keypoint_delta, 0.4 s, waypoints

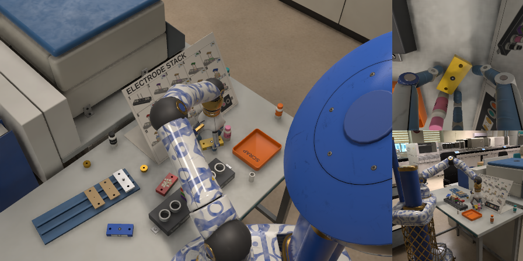R 55 1244 999, 0 100 0, -29 0 96, 65, tips 0 -40 147, 35 20 147, -35 20 147. Base. Camera 2111, 0 77 64, 100 0 0

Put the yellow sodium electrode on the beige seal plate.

R500500500496500513504499488t500507500i495498500m506496500 B500500500
